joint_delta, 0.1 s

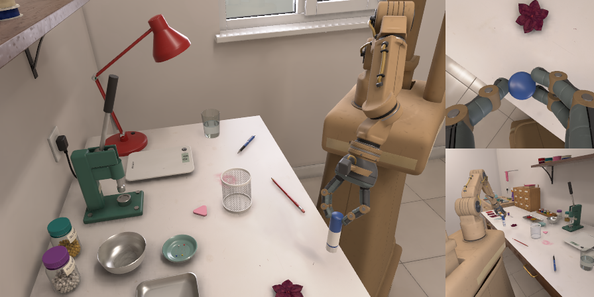R joints -14 49 87 -47 22 141, 525 70 145, 52 -9 -85, -11 -99 4, 18, tips 0 -16 122, 10 17 123, -10 17 123. Torso joints 483. Camera 1070 206 631, -68 -52 -51, -58 81 -6

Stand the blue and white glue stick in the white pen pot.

R542442511556572422486t500509497i500493498m500493498
